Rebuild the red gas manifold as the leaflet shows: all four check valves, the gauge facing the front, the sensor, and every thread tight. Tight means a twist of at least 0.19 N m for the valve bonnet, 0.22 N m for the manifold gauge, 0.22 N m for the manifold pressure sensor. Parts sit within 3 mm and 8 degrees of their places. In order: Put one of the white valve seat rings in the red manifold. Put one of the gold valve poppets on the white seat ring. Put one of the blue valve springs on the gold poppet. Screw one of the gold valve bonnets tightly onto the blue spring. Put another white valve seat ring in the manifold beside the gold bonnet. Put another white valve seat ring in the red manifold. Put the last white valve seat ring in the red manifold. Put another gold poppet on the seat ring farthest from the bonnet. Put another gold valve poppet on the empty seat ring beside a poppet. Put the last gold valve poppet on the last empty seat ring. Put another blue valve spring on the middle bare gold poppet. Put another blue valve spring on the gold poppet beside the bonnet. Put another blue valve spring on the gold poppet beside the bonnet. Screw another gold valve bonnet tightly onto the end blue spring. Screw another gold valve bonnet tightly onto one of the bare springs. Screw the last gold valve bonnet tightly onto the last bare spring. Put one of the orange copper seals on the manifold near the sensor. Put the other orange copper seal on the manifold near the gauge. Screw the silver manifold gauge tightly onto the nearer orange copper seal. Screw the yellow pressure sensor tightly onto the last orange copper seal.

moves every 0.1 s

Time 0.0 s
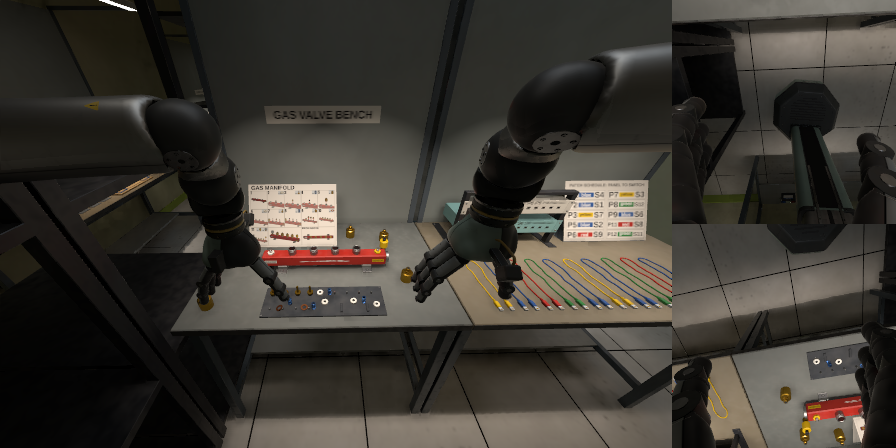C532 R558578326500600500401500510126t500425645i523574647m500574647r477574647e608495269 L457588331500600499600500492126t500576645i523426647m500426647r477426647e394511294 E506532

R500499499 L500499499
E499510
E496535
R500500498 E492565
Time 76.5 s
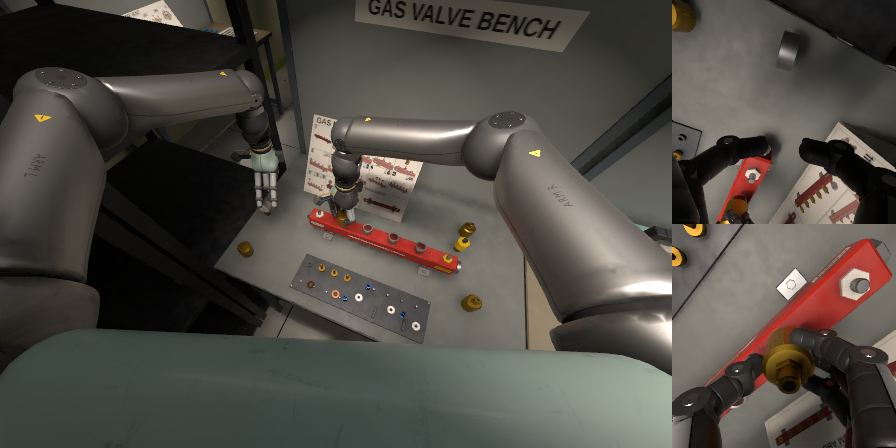C557 R510658364500600500455500589039t500475644i523514645m500531648r477521645e564558324 L449645385500600500503500600025t500522629i523397629m500479631r477398629e416545324 E502557

R502497500500503500500 L502500497
R502496500i500502500m500501500 L510504487
R502492499t500500499m500501500r500501500 L520509476500501500500
R502478499t500499500i500503500m500503500r500503500e500482501 L530513464
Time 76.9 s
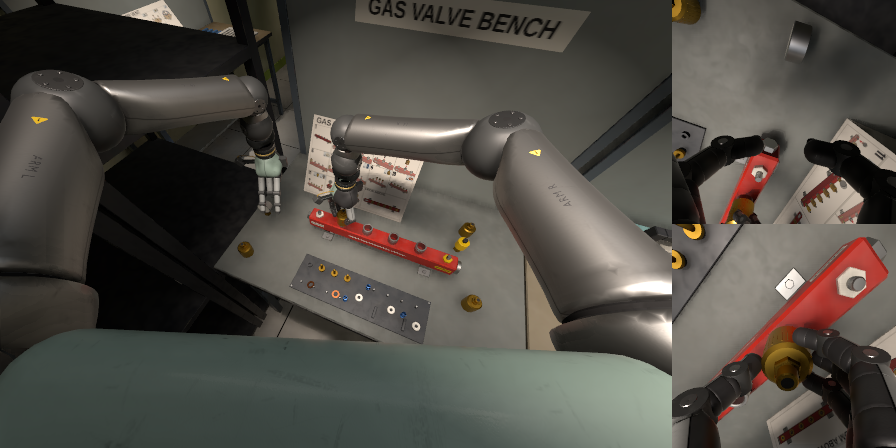C557 R510657365500600500457500590043t500472645i523517645m500532648r477523646e565557324 L453647380500600500504500600032t500525629i523397629m500476631r477398629e415545324 E502557

R505466498500497500500t500494500i500510500m500505500r500509500 L537516456500501500500
R516465495500483500500t500490500i500518501m500507499r500512500 L541515452
R528471492500468500500t500492500m500505499r500510500 L542514450500502500500
R541480490500456500500i500510501m500502499r500506501 L543513450
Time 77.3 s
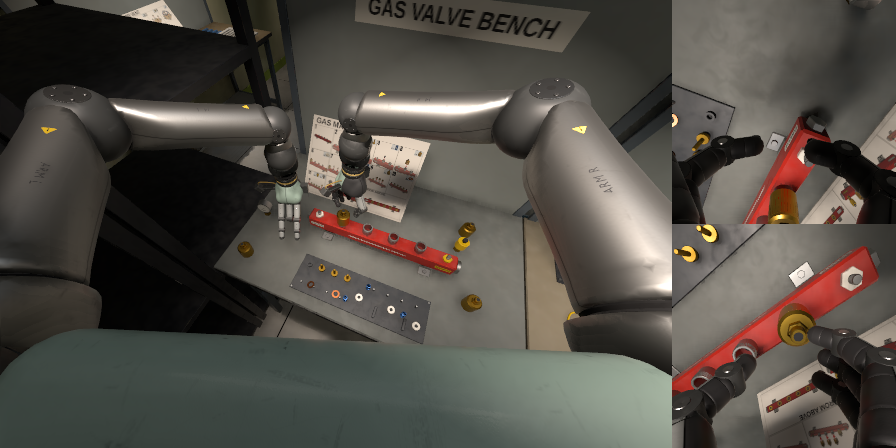C557 R517643364500600500435500576056t500465644i523531646m500539647r477533646e573546323 L470654360500600500506500600032t500526629i523397629m500476631r477398629e415550324 E502557

R549489488500449500500m500499500e539478491 L541513452499501500500
R552494488500446501500m500497500e542477487 L542513451499502500500
R552496487500446501500 L542513451
R551498487500446500500 L540513451e532514506
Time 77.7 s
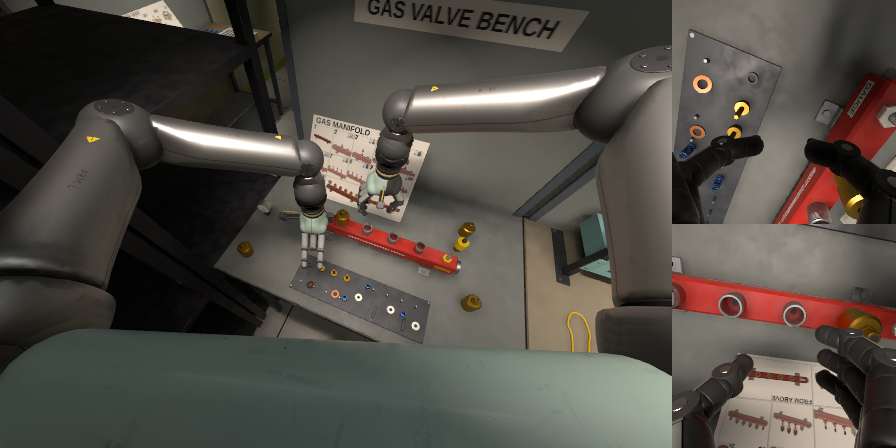C557 R538640358499600500400499507056t500463644i523535646m500537647r477536647e591536318 L488660340500600500508500600032t500526629i523397629m500476631r477398629e424556327 E502557

R550499488500446500500 L539513451500501500500
R551501488500445500500 L540515450500502499500
R551503487500445500500e528487481 L540516451499502499500
R550505488501445500500e525487481 L539519453499502500500
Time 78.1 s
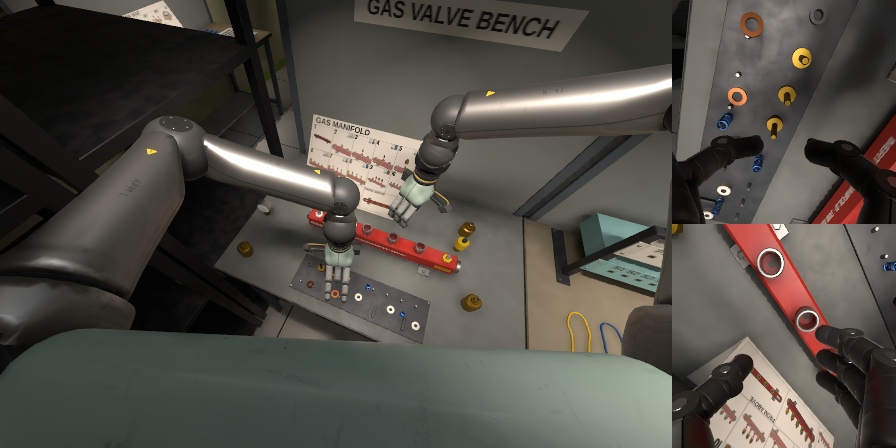C557 R560641354499600500427499432055t500463644i523535646m500536647r477536647e606530309 L506666319500600500510500599032t500526629i523397629m500476631r477398629e441564328 E502557

R548506488501447500500e524493481 L536521456500502500500
R543507489500453499500e527508482 L528523466
R535506491500460499500e528520483 L519523476
R519503496500477500500e516515490 L509513488
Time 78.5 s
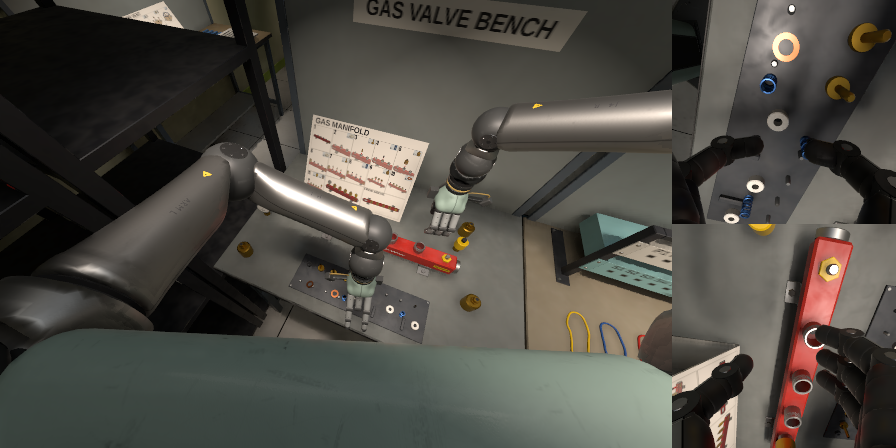C557 R579644349499600500489500401055t500463644i523535646m500536647r477536647e618532301 L518677305500600500512500599032t500526629i523397629m500476631r477398629e456574325 E502557

R505501498500492500500
hold
hold
hold
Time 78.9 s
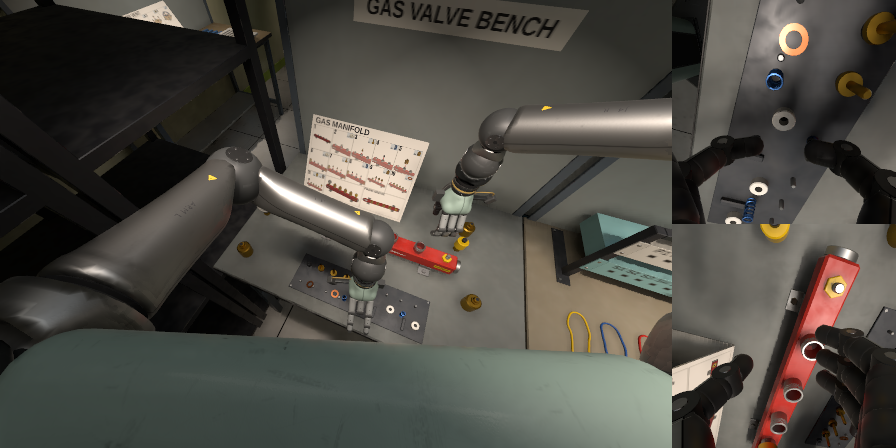C557 R581644349499600500497500400055t500463644i523535646m500536647r477536647e620533299 L519677304500600500512500599032t500526629i523397629m500476631r477398629e458574325 E502557

hold
L499507498
L496515498
L496518499
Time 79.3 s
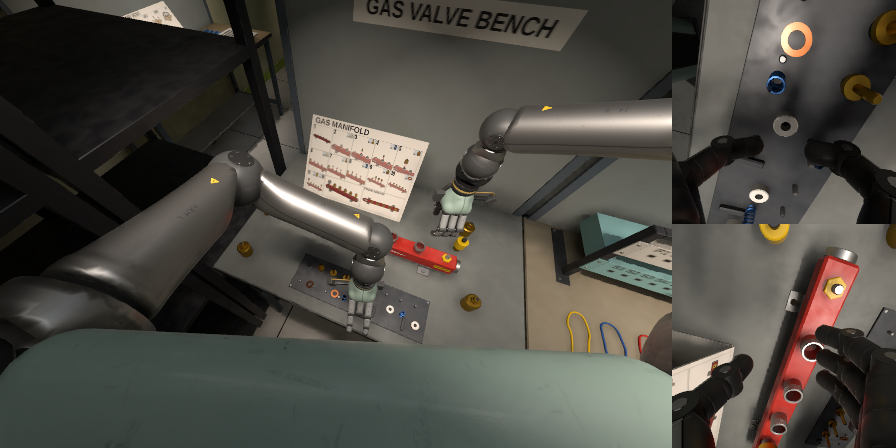C557 R581644349499600500496500400055t500463644i523535646m500536647r477536647e619533299 L518681303500600499512501599032t500526629i523397629m500476631r477398629e457576324 E502557

L498516500
L498513499
L499509499
hold
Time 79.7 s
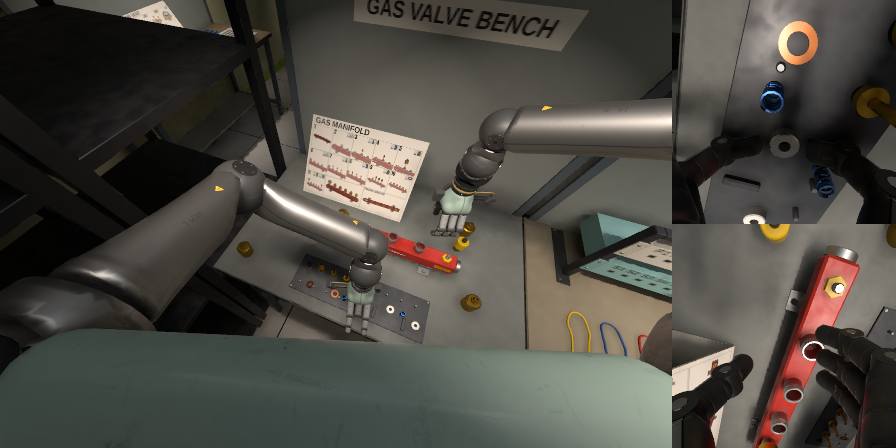C557 R581644349499600500496500400055t500463644i523535646m500536647r477536647e620533299 L518687303500600499512501599032t500526629i523397629m500476631r477398629e458580323 E502557

L499501499
L499500499
hold
Lt500497500m500501500
Lt500494500m500505500
hold
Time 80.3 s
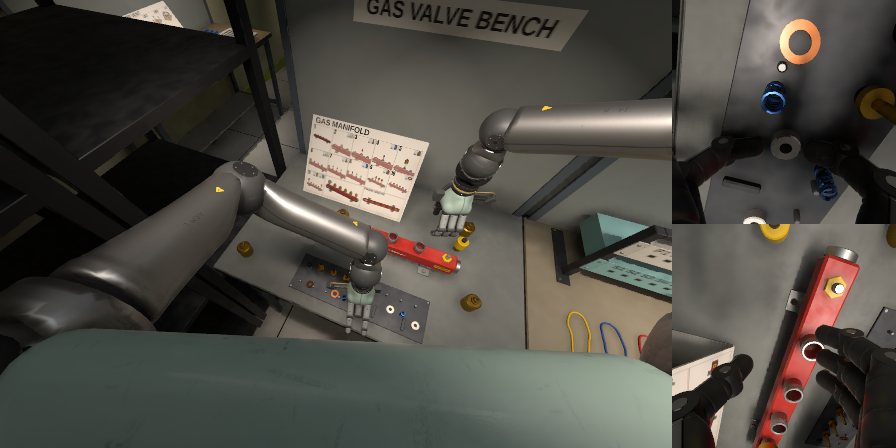C557 R581644349499600500496500400055t500463644i523535646m500536647r477536647e620533299 L518687303500600499512501599028t500523629i523397629m500478630r477398629e458580323 E502557

Lm500505500
Lm500505500
Lt500502500m500501500
Lt500501499i500501501m500503499r500502502
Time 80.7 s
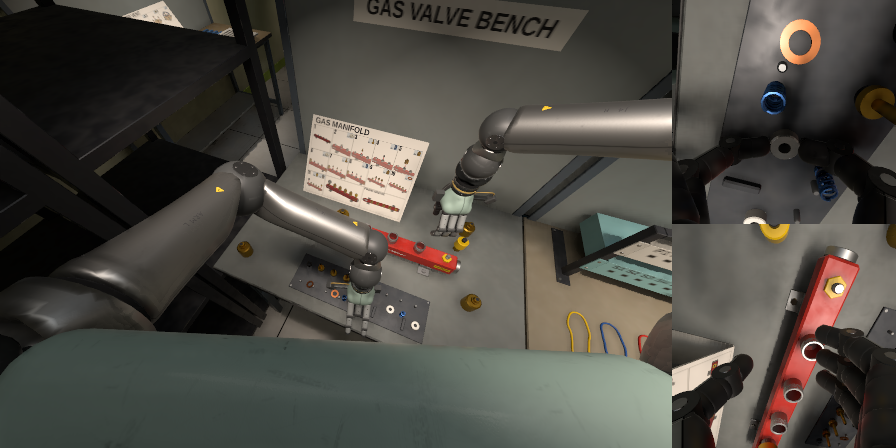C557 R581644349499600500496500400055t500463644i523535646m500536647r477536647e620533299 L518687303500600499512501599021t500521629i523397629m500482631r477398629e458580323 E502557

Lt500499499i500505504m500504498r500505504
Lt500498499i500507506r500506505
L499499499t500496499i500506505m500504499r500506505
L499498499i500506505m500504499r500506505
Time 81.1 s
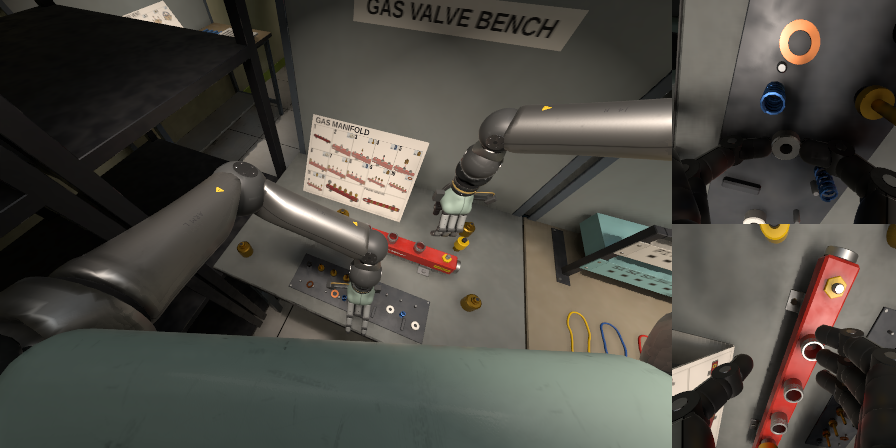C557 R581644349499600500496500400055t500463644i523535646m500536647r477536647e620533299 L518687303500600499512501599020t500521628i523403634m500483630r477403634e458580323 E502557

L499495499i500506504r500507505
L499491500m500505498r500507504
L500483502500502500500i500503502r500507504
L500474505500503500500i500505503r500507504
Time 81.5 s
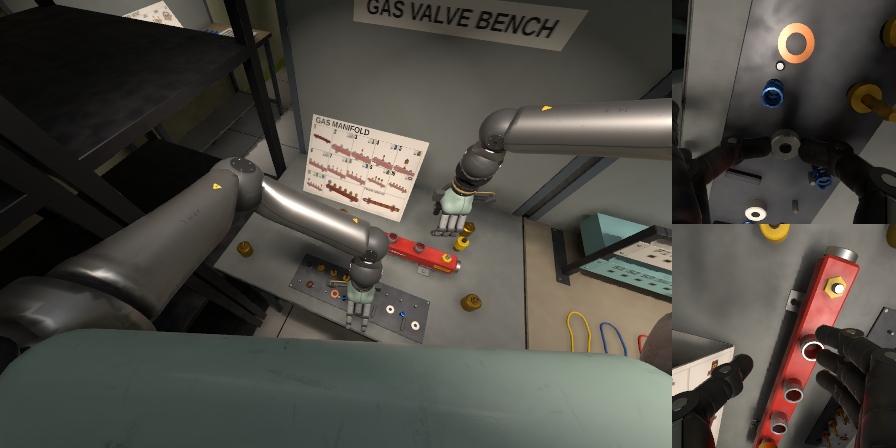C557 R581644349499600500496500400055t500463644i523535646m500536647r477536647e620533299 L518683304500600500513500599020t500520629i523409638m500483630r477412639e457578324 E502557

L502466516500504500500
L505461529500506500500r500504503
L507463540500507500500i500503502e500467507
L508470546500507500500
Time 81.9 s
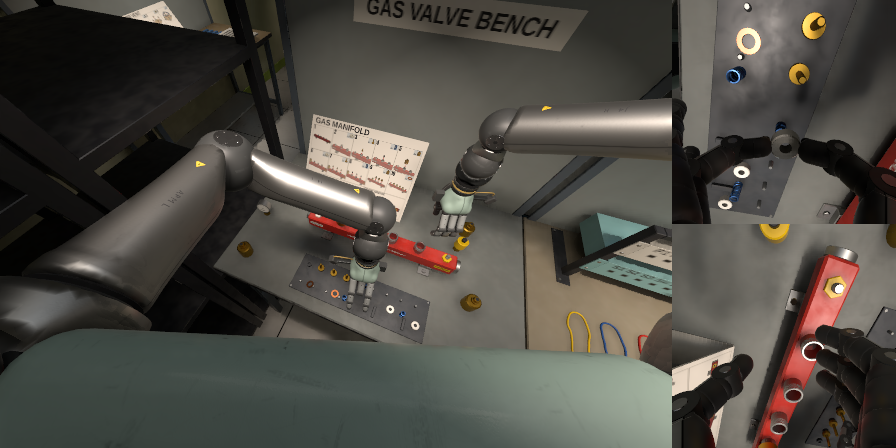C557 R581644349499600500496500400055t500463644i523535646m500536647r477536647e620533299 L520668316500600500521500598020t500520629i523414641m500483630r477416643e456566327 E502557

L510476552500507500500
L510482553500507500500
L510486556501507500500r500499499
L510490553501507500500
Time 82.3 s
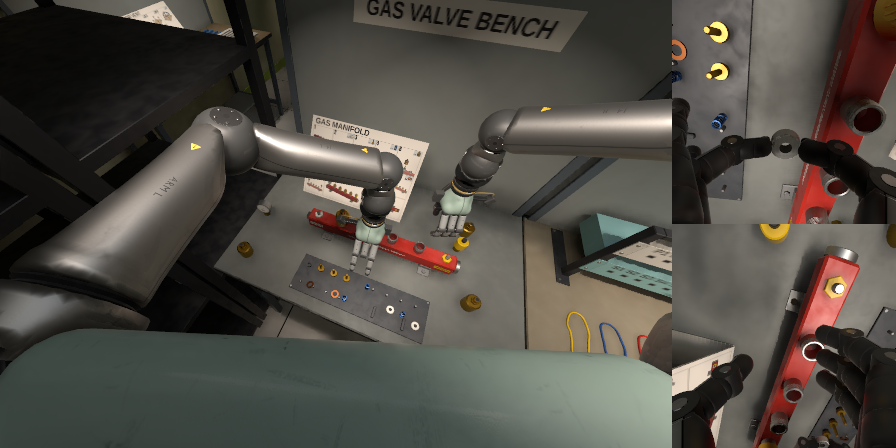C557 R581645349499600500496500400055t500463644i523535646m500536647r477536647e620533299 L525660340500600499532501595020t500520629i523415642m500483630r477417643e460558327 E502557

L508493544501506500500
L505496532501504500500r500501500
L503498517
L500499505
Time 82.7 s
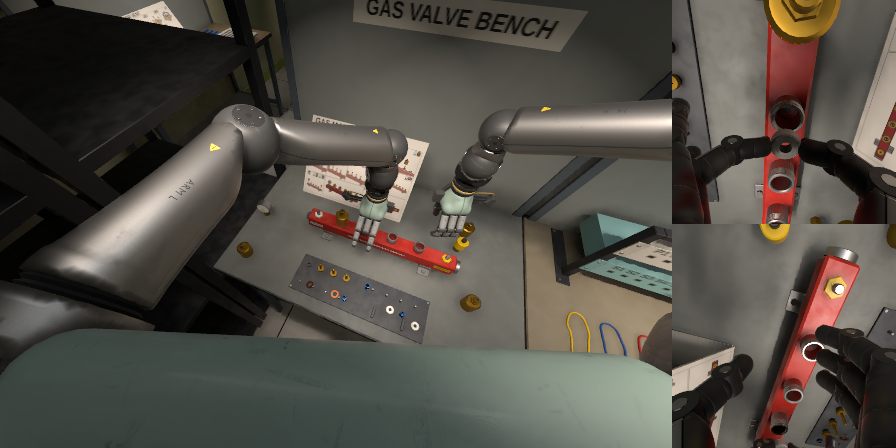C557 R581645349499600500496500400055t500463644i523535646m500536647r477536647e619533299 L528659355500600499538501593020t500520629i523415642m500483630r477418643e468556325 E502557

L498499499501500499500
hold
hold
hold
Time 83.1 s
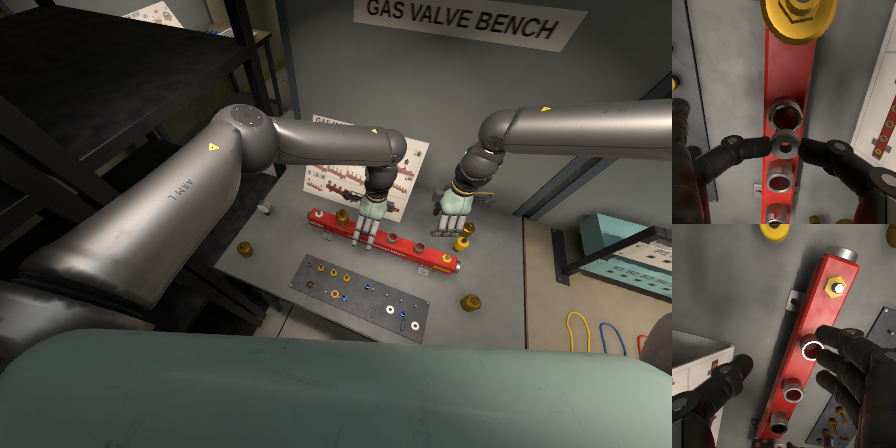C557 R581645349499600500496500400055t500463644i523535646m500536647r477536647e620533299 L528659355500600500538500593020t500520629i523415642m500483630r477418643e467556326 E502557

hold
hold
L498499498
hold
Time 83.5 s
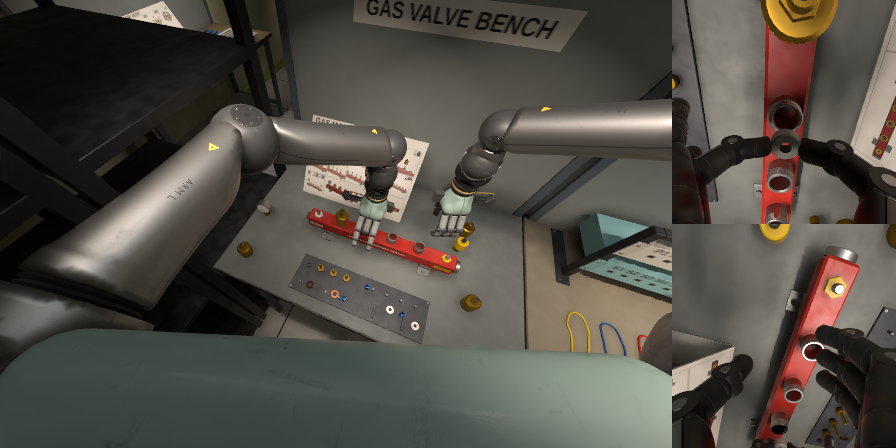C557 R581645349499600500496500400055t500463644i523535646m500536647r477536647e620533299 L528659355500600500538500593020t500520629i523415642m500483630r477418643e467556326 E502557

hold
hold
L497502500
L495507501
L495510501
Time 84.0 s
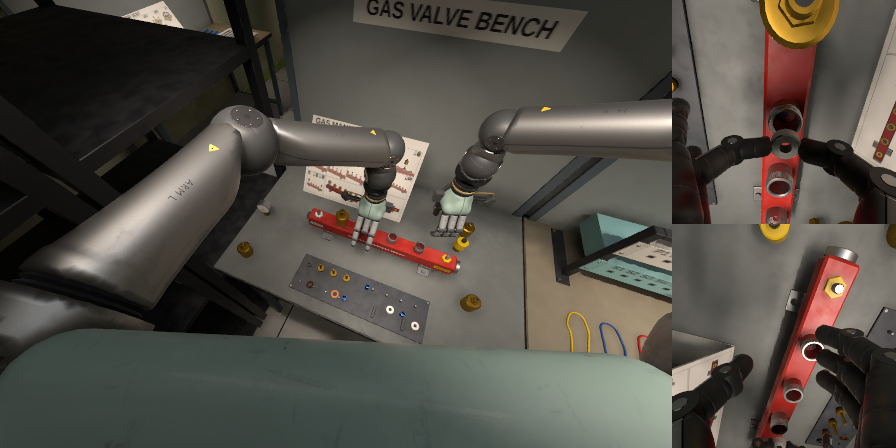C557 R581645349499600500496500400055t500463644i523535646m500536647r477536647e620533299 L527660355500600500538500593020t500520629i523415642m500483630r477418643e467557326 E502557

L496511500
L498509499
L498505498
L499501498
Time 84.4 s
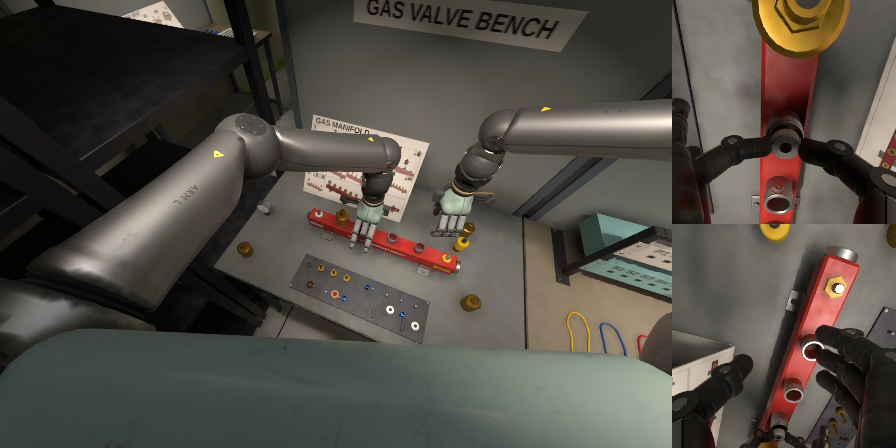C557 R581645349499600500496500400055t500463644i523535646m500536647r477536647e620533299 L526665355500600500538500593020t500520629i523415642m500483630r477418643e467560325 E502557

hold
hold
hold
hold
L498499499
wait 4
L499500499
L499502499
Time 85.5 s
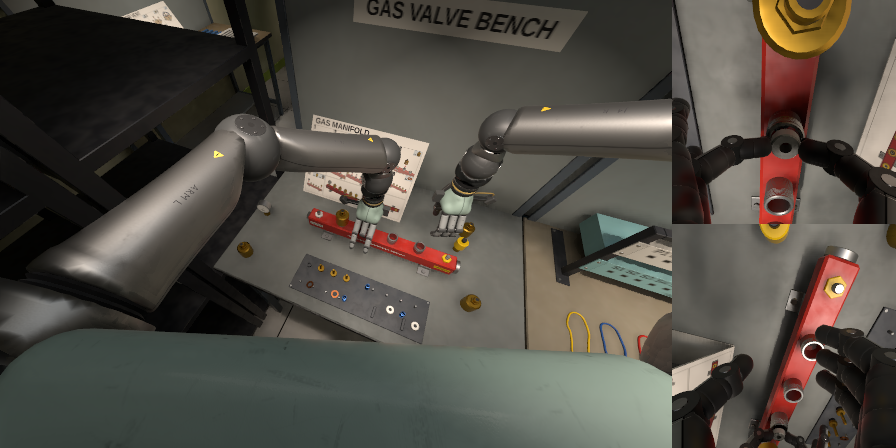C557 R581645349499600500496500400055t500463644i523535646m500536647r477536647e620533299 L526665355500600500537500593020t500520629i523415642m500483630r477418643e467560325 E502557

L499502498
L499501498
hold
hold
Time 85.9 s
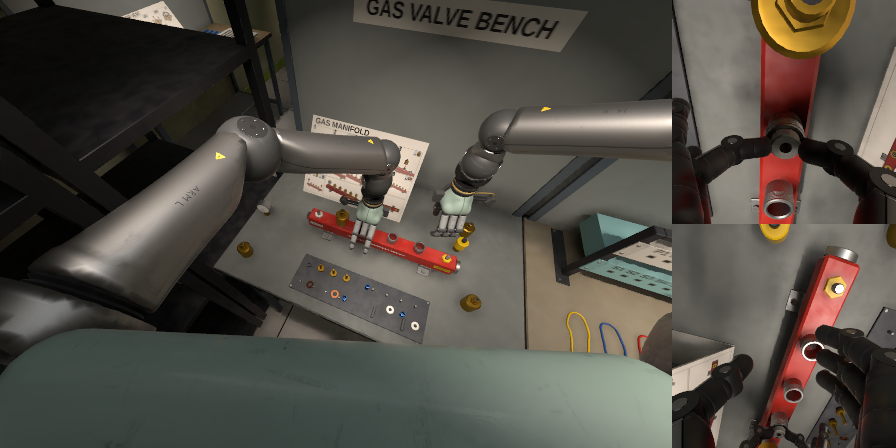C557 R581645349499600500496500400055t500463644i523535646m500536647r477536647e620533299 L526666355500600500538500593020t500520629i523415642m500483630r477418643e467561325 E502557

hold
Lt500498499m500502499
Lt500500499m500501500
Lt500501500m500499500
Lt500501500
Lt500501500m500499500
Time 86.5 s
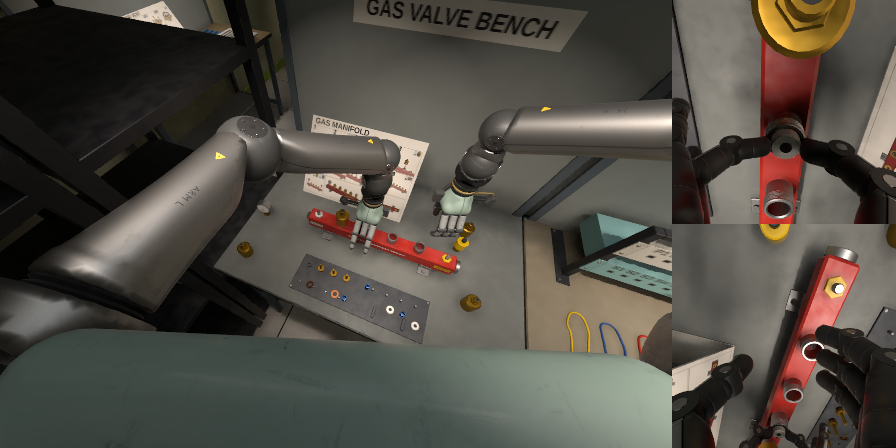C557 R581645349499600500496500400055t500463644i523535646m500536647r477536647e620533299 L526666355500600500538500593022t500522629i523415642m500482630r477418643e467561325 E502557

Lt500502500m500498500
Lt500505500m500495500
Lt500504500m500495500
L499497499t500502500m500496500
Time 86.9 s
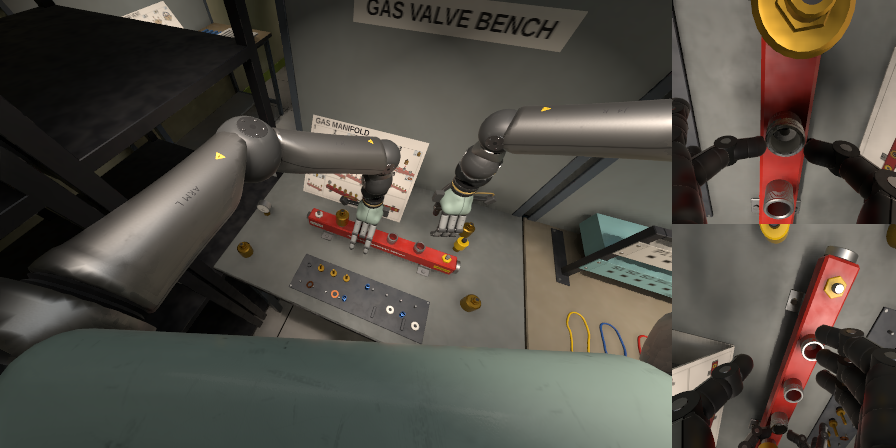C557 R581645349499600500496500400055t500463644i523535646m500536647r477536647e620533299 L526666355500600500538500593030t500525629i523415642m500478630r477418643e467561325 E502557

L499494499i500493495r500492495
L498492499t500499500i500489493r500486491
L498491495i500488492r500485490
L500491480500501500500i500489492r500488492
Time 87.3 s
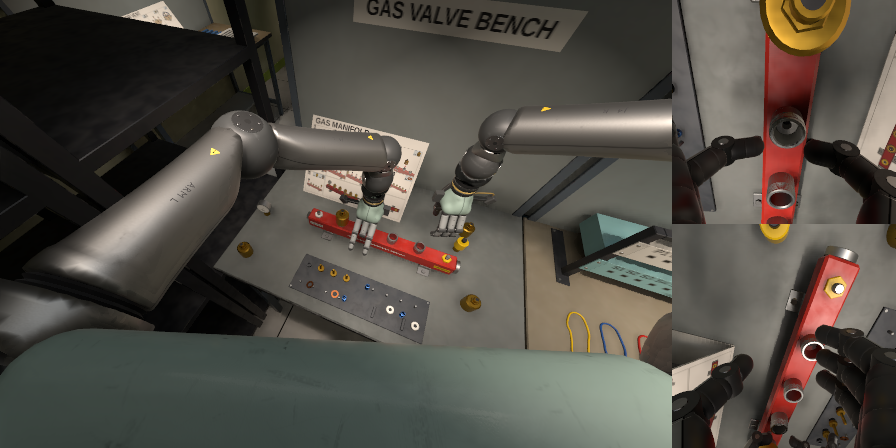C557 R581645349499600500496500400055t500463644i523535646m500536647r477536647e620533299 L526663354500600500538500593030t500525628i523404635m500477630r477404634e466559326 E502557

L502492462r500492494
L503495447500502500500i500496496e492496502
L504498437i500496497r500498498
L505500432499502500500i500496496
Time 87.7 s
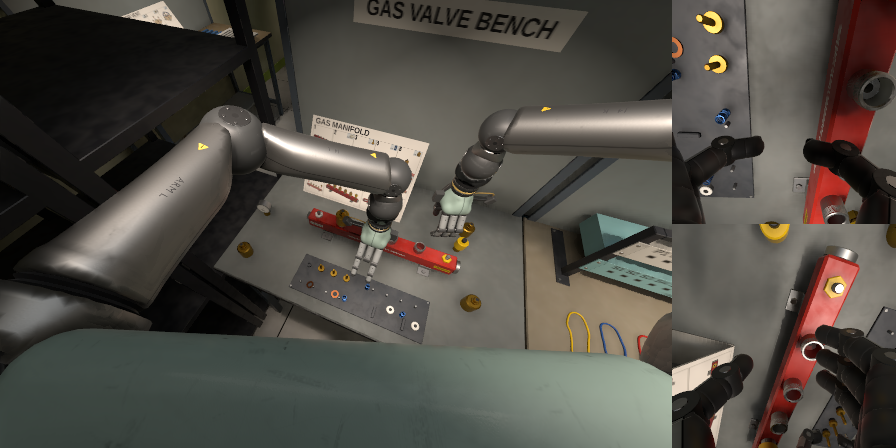C557 R581645349499600500496500400055t500463644i523535646m500536647r477536647e620533299 L529661330501600500540499592030t500525628i523400631m500477630r477398630e463558327 E502557

L505500433499503500500i500496497
L504501435499503501500
L504501437499502501500
L504501445500502500500
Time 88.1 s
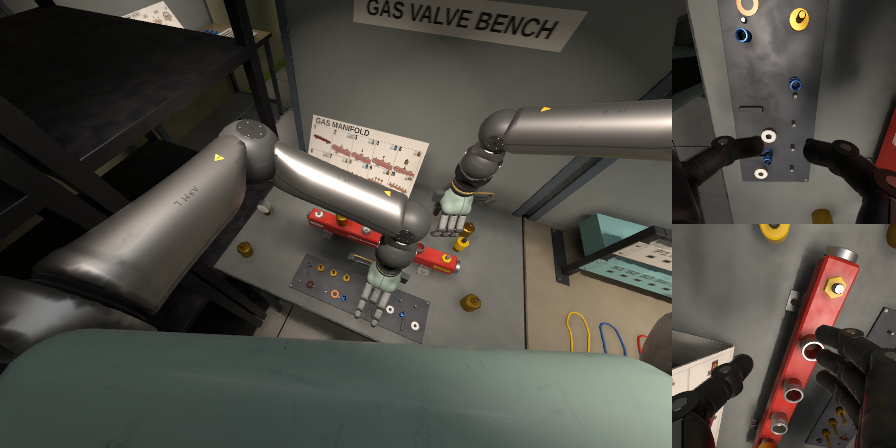C557 R581645349499600500496500400055t500463644i523535646m500536647r477536647e620533299 L531661303500600500544500590030t500525628i523398630m500477630r477398629e468562325 E502557

L502501458500502500500e519499494
L500501476e511496497
L499499493e504497499
hold
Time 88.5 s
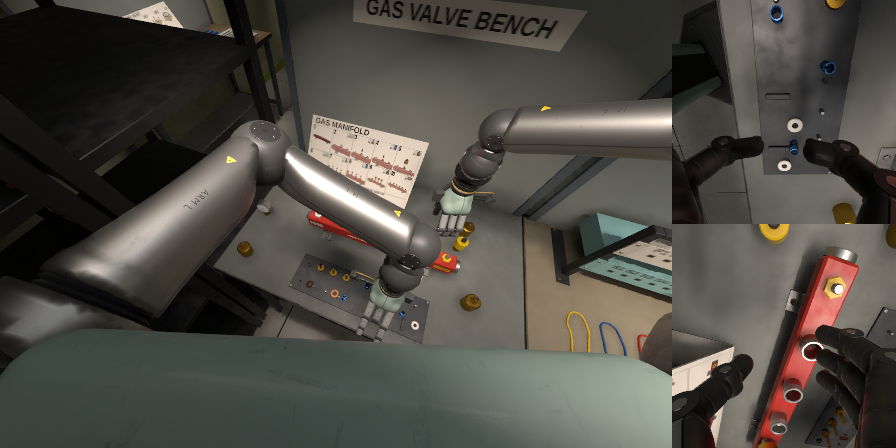C557 R581644349499600500496500400055t500463644i523535646m500536647r477536647e619533300 L532661295500600500545500589030t500525628i523399630m500477630r477398629e473561324 E502557

hold
hold
hold
hold
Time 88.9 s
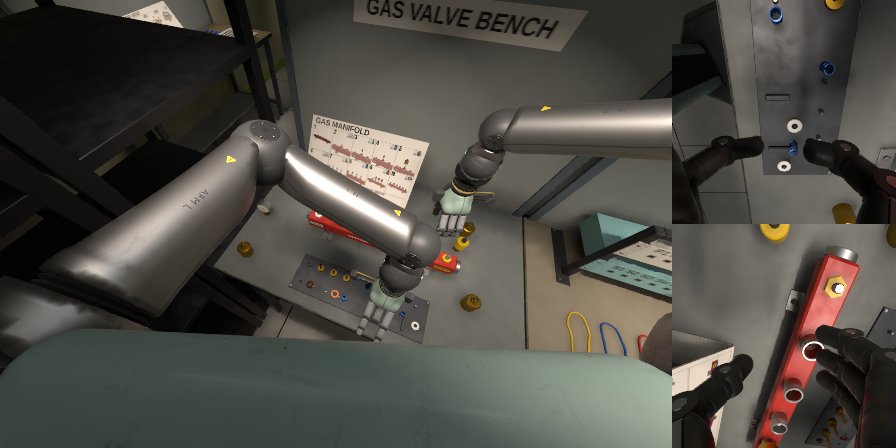C557 R581644349499600500496500400055t500463644i523535646m500536647r477536647e620533299 L532661295500600500545500589030t500525628i523399630m500477630r477398629e473561323 E502557

L500500498
L500500499
hold
hold
hold
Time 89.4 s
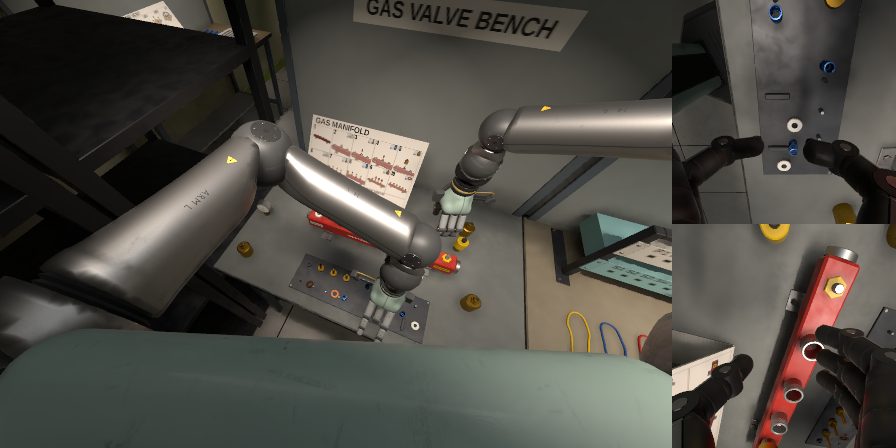C557 R581644349499600500496500400055t500463644i523535646m500536647r477536647e620533299 L532661295500600500545500589030t500525628i523399630m500477630r477398629e473561323 E502557

B499497495
B498489481
B496479463
B494472452
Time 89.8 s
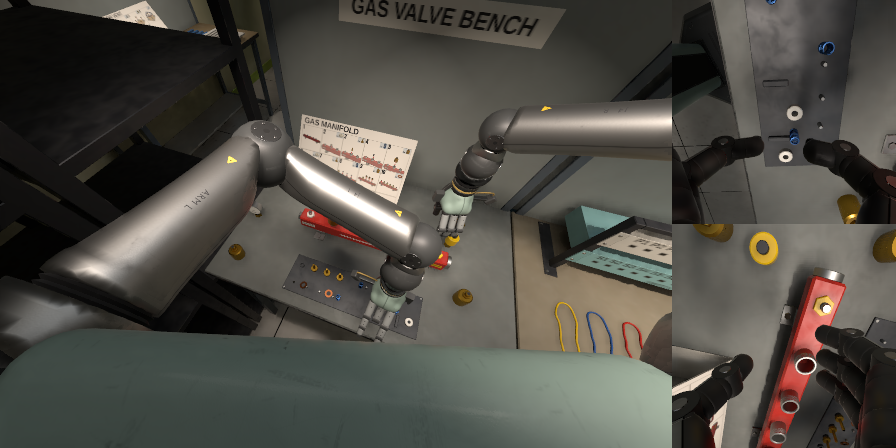C557 R582644349500600499496499400055t500463644i523535646m500536647r477536647e623533299 L534661294501600499545500589030t500525628i523399630m500477630r477398629e476561323 E503557

B493470449
B494476458
B497486476
hold
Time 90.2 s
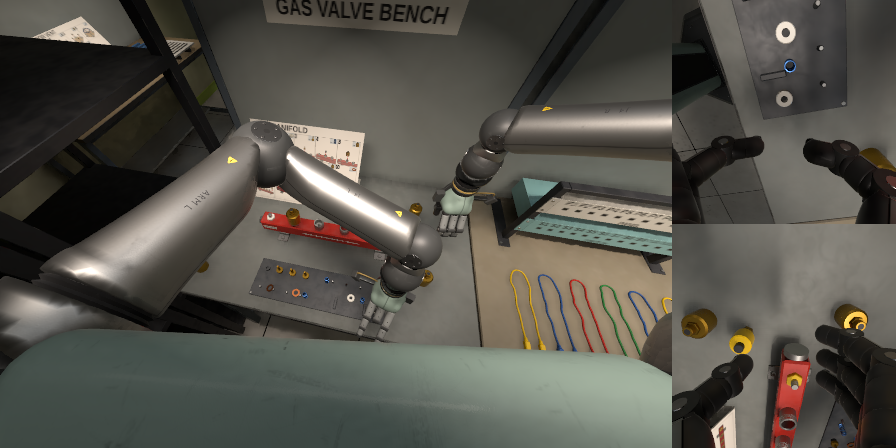C557 R579645349498600500496500400055t500463644i523535646m500536647r477536647e615533300 L531661295499600500545501589030t500525628i523399630m500477630r477398629e469561324 E502557

hold
hold
hold
hold
